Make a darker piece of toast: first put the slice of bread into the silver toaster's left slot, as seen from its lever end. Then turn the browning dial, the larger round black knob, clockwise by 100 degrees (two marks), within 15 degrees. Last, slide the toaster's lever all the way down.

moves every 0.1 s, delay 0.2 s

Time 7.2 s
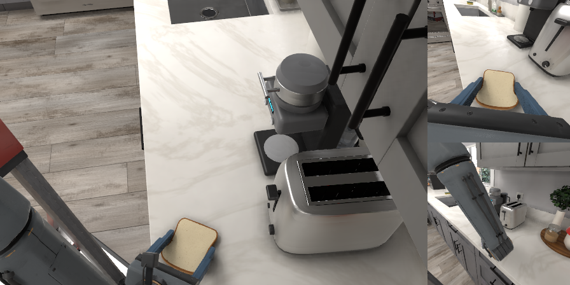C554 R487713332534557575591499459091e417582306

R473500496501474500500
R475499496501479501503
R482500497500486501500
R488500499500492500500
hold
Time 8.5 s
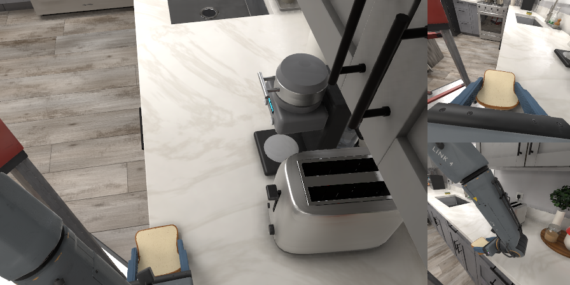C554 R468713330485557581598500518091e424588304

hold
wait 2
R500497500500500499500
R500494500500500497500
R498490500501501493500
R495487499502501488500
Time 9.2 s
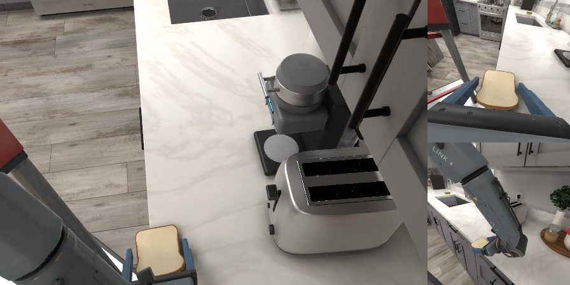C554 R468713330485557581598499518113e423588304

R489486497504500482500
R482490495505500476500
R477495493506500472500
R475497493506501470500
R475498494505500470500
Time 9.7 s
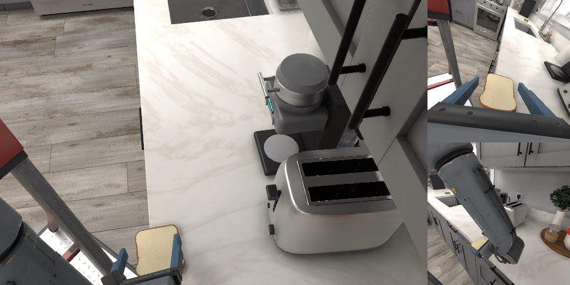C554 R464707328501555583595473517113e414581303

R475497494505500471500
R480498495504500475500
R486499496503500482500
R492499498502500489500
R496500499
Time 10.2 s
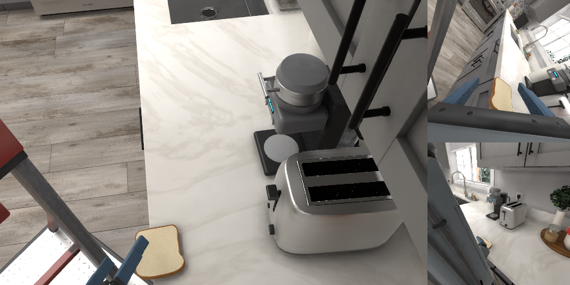C554 R451706325528540587568428511113e404580293

hold
hold
hold
R500502500501500495460
R500505500502500489460
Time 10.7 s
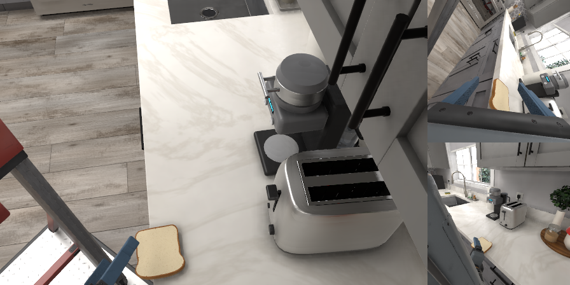C554 R449706324532535588561421510113e403581290

R500510499503500482460
R500513500504499476500
R501515501505499472460
R504514503505500471460
R510512506504501475470
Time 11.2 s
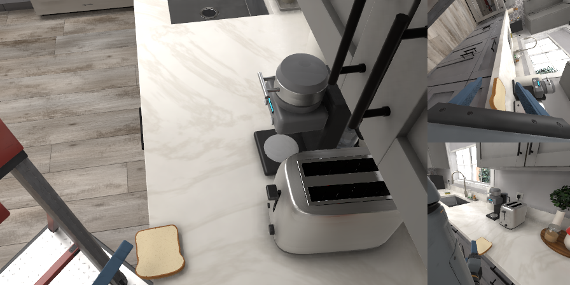C554 R449709324538523589540408507085e407590281

R516508510503501481500
R520504512502500489500
R520502511501500495500
R515501509
R510500506
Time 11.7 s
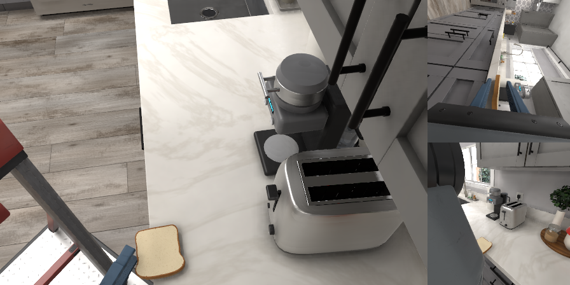C554 R455715328543501590501400500043e418609272

R505499503
hold
hold
hold
R500500500500500500467
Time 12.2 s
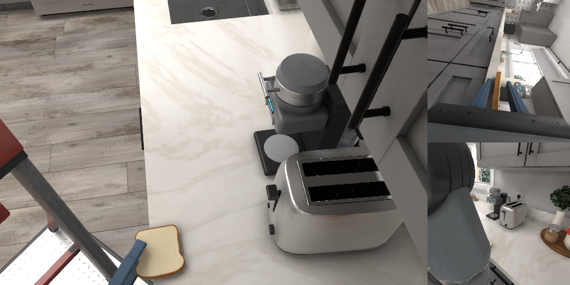C554 R460715331543500590500400500043e422609275

hold
hold
hold
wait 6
R500496500501501502500
R500491500503503503500
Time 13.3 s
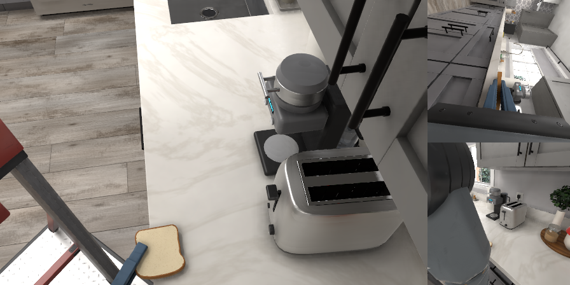C554 R460715331543500590500400500010e422609275

R501484501505506506500
R503478501507509509500
R507469503511512513500
R513464505514515517500
R519460508515516520500
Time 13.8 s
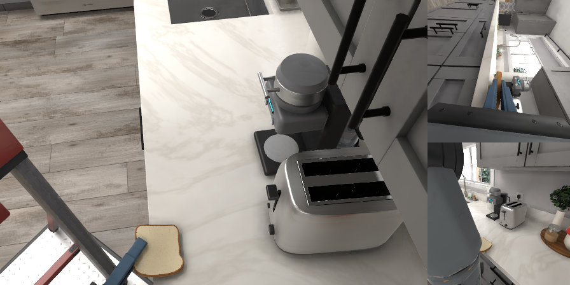C554 R461707331552498585511401491010e419604276

R524458509516515522500
R526457510516512523500
R527457510515509525500
R527457509513508526500
R527458509511508527500
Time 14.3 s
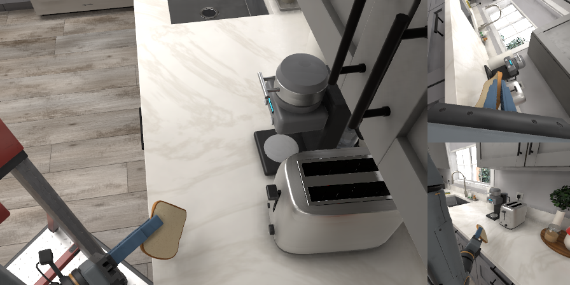C554 R472686335572502569541418460009e410583294

R526461509509511526500
R525462509507515525500
R527463510509522524500
R531462510512530522500
R535462511515533520500
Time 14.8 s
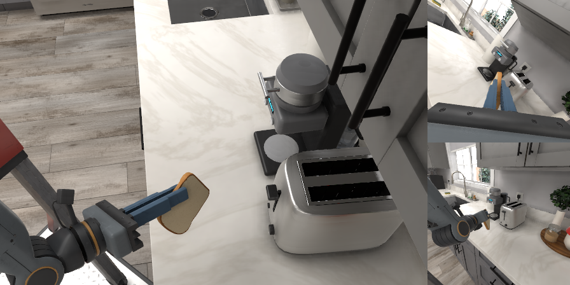C554 R485666340577523559561449440009e382561327

R536463512517533517500
R536468512516530514500
R532473512513526512500
R525480509509520510500
R517487507505513508500
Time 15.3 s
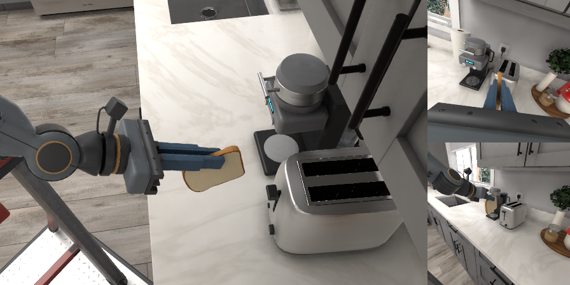C554 R503647346589540523530488405009e355557341

R509493503502507506500
R504497501501503503500
hold
hold
hold
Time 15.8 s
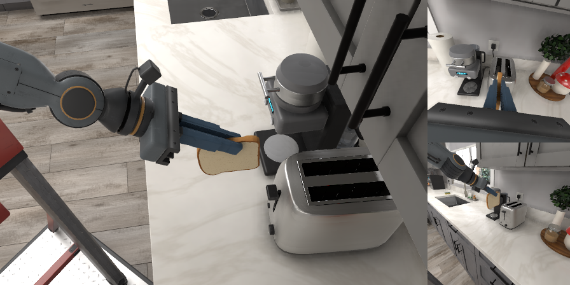C554 R511641350586550507508500400009e356557340

hold
hold
hold
R507499501500500499500
R517499502
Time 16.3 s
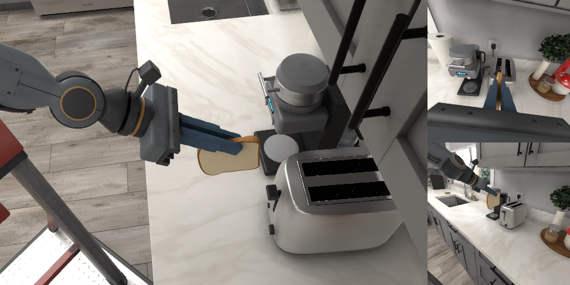C554 R511641350586550508509500400009e356557340

R532499504500499499500
R544498505500499497500
R553498506501499497500
R555497505501500496500
R557498505500500496500
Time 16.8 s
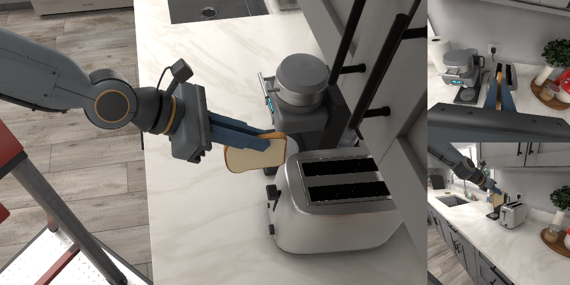C554 R526641351587548509510500400009e367557341

R557498504500500495500
R555500504500500496500
R550500504500500496500
R542503504
R533506503
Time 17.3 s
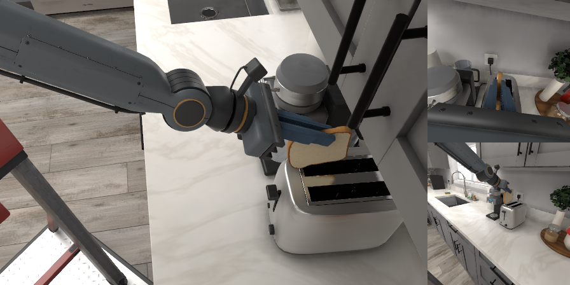C554 R555640354590543509510500400009e393563342

R523510501500500500500
R514515500500500502500
R507520500500500503500
R503523500500501504500
R502524500499501504500
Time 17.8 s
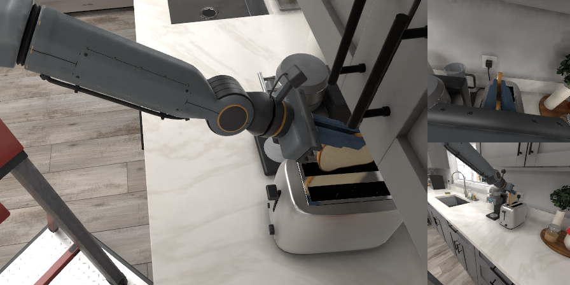C554 R568646355590544509510500400009e408569344

R501524500499500504500
R502524500499500504500
R501521500500500504500
R501517500500500503500
R500510500
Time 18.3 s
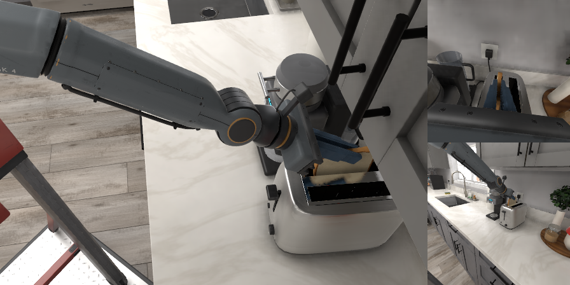C554 R569659355586550508509499400009e414573344

R500504499500500501500
hold
R500500500
hold
hold
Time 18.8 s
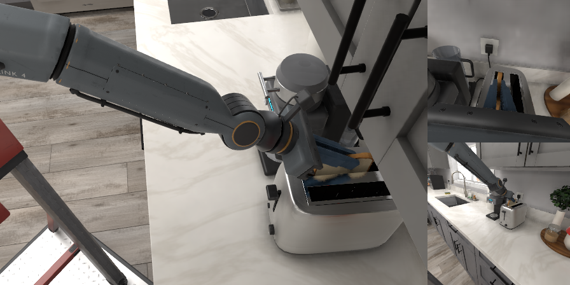C554 R569662355585552507509500400009e416574344

R500500500500500500529
hold
hold
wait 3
R499500500
R495498499
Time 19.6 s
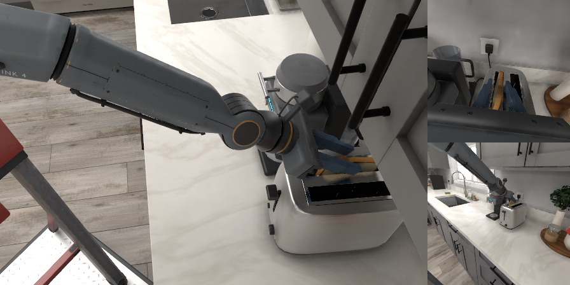C554 R569663355585552508509500400037e417575344

R490496499501499500500
R483493499501498500500
R478492498501497501500
R469491497501497502500
R458492497500497504500
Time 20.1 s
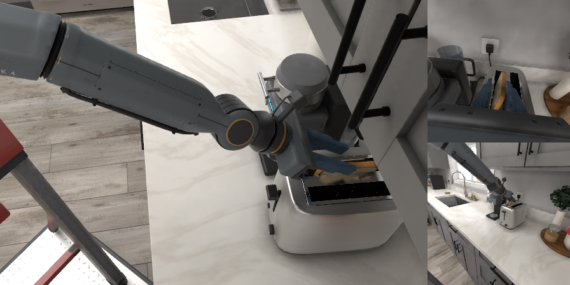C554 R567662355585552508510500400038e413572344

R447493496497500505500
R441498495491505506500
R440506494486508507500
R444515494482508507500
R452526491480506507500
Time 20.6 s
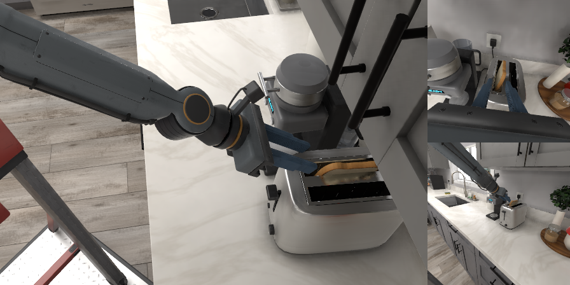C554 R543657353581558507511496401038e394563343

R462537490478503507500
R475544489476502507500
R488548490475503507500
R500549490475503506500
R509549490475503505500
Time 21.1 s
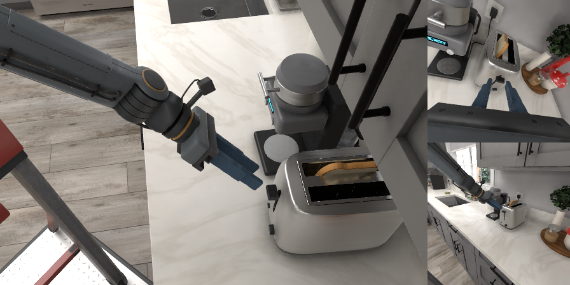C554 R520671348574563477504462408038e387561347

R513546490477503504500
R512541492481503503500
R510531493485502502500
R507521495490502502500
R504512497494501502500
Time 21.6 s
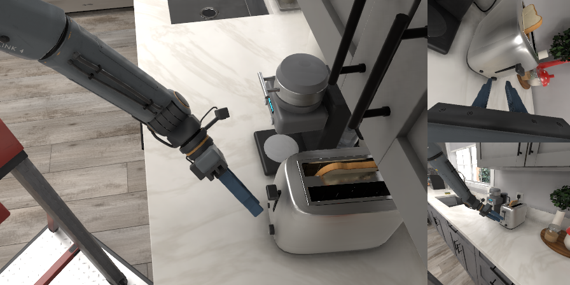C554 R523694344567556451505430428038e414575359

R501505499
R500502500499500500500
hold
hold
R501500498500500500495
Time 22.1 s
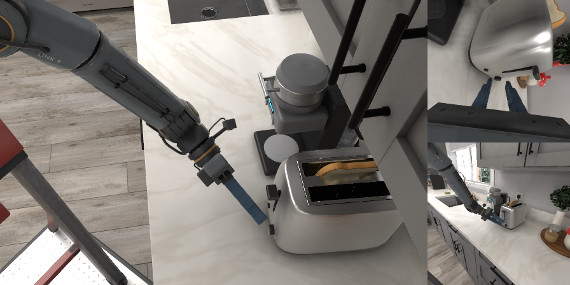C554 R526702342564550442506422438038e422581363

R503503496
R506506493501501500500
R508509491
R509510490
R508510490
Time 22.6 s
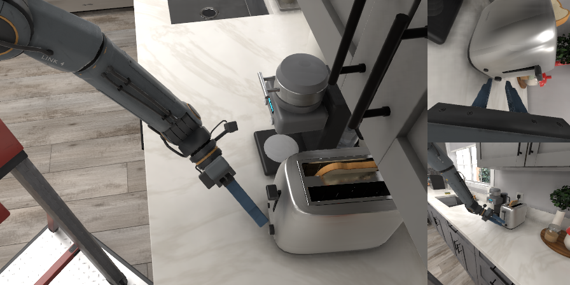C554 R527703341564550442505422438038e423582363

R506507492
R504505495500501500500
hold
hold
hold
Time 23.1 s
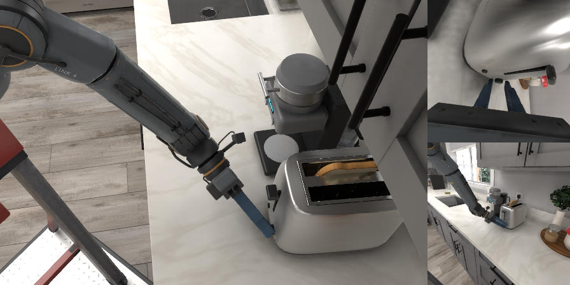C554 R531708336563550441505422438033e427585361

hold
R500499499500500500487
hold
R500500500
hold
hold
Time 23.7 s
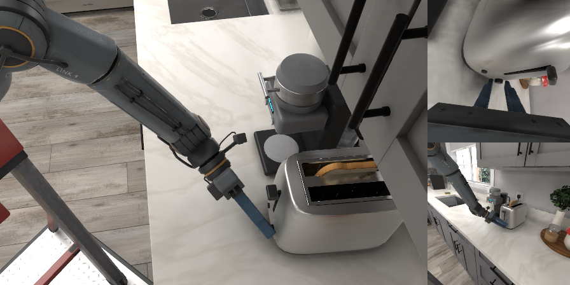C554 R531708336563551441504422438033e428586361

hold
hold
R500499500500500500496
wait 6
R500499500505500500500
R500500500511500500500
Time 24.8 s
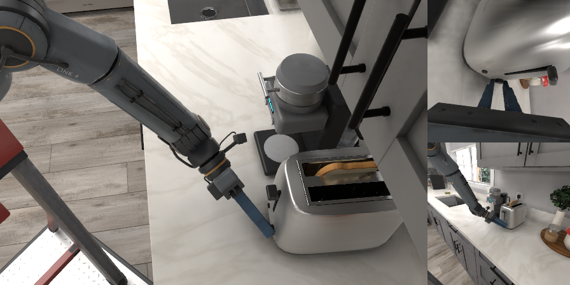C554 R531708336563551441504422438024e428586361

R500500500517500501500
R500501501521500501500
R499501501524500501500
R499501501524500501500
R499501501524500501500
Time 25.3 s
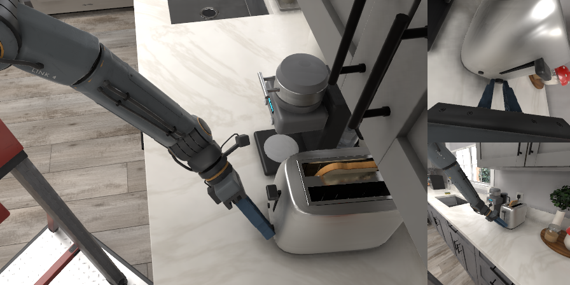C554 R531708337562566457506442419024e423580355

R499501501524500501500
R499501501524501501500
R499501501524501501500
R499502501524501502500
R499502501523501502500
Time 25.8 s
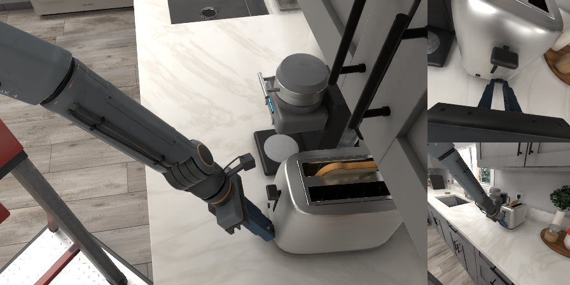C554 R531708337561579492507484402024e416574343

R499502501523501503500
R499501501524501503500
R499501501524501503500
R500501501523501503500
R500501501523500503500
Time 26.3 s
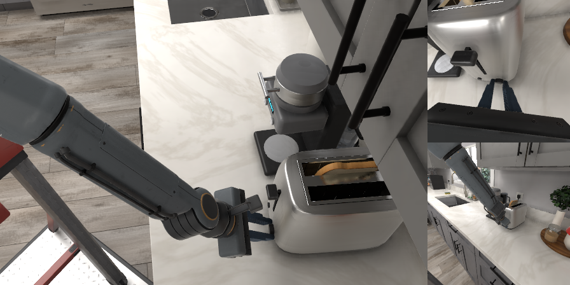C554 R531708338558577527507528404024e418576332

R500501500524500503500
R500501500524501503500
R500501500523501503500
R500501500518501503500
R500501500513501502500
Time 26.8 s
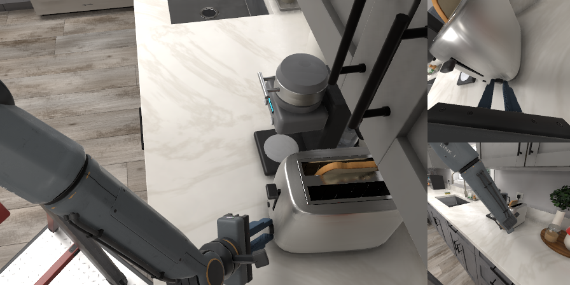C554 R531707339555562556506564423023e425584320

R501502500507501501500
hold
hold
R500500500500500500500
hold
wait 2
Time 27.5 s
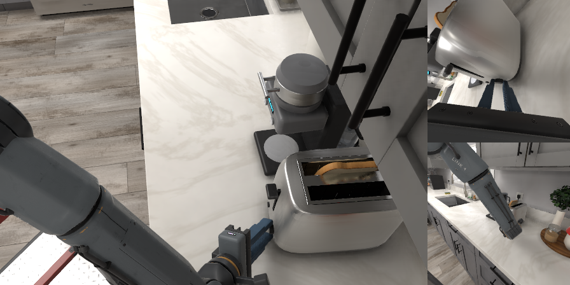C554 R531707339554550568505579439023e430590314

R500500500500500500510
R500500500500500500508
hold
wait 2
R498498497
R494495494500501500500
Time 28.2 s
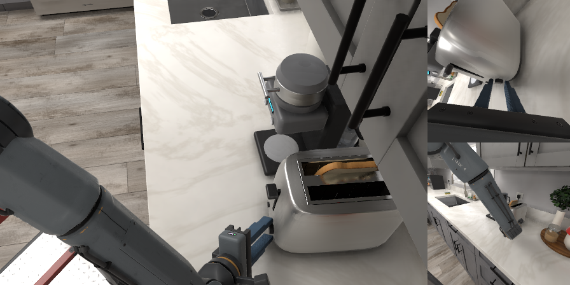C554 R531707339554550568505579439031e430590314

R489492490
R485490487
R487491487
R490494491
R495497495
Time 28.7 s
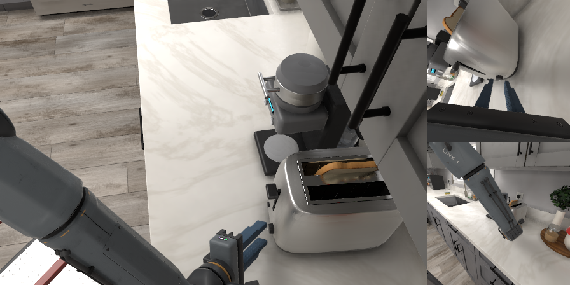C554 R527704335555549567504579439031e426587313

hold
hold
hold
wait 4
R499495502496501496469
R498488504490503491500
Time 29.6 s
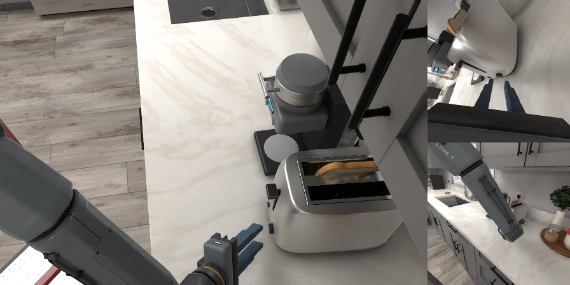C554 R524702333555550568504579439031e424585312

R496478507484504487500
R496470507480504485500
R495463509476504483500
R495462510474504483500
R496462513474503484500
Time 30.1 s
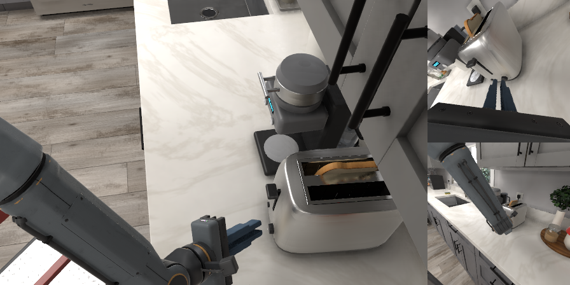C554 R523694335566552554513563424000e414575320

R499462514474502485500
R505465516476501487500
R511470516480501489500
R517481512486501491500
R519492508491501493500
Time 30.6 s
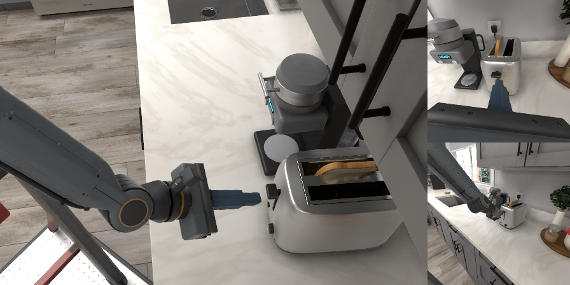C554 R522674342583549526520517404000e392563335

R517506504495502496500
R510514502
R504521500
R501524499
R500527500
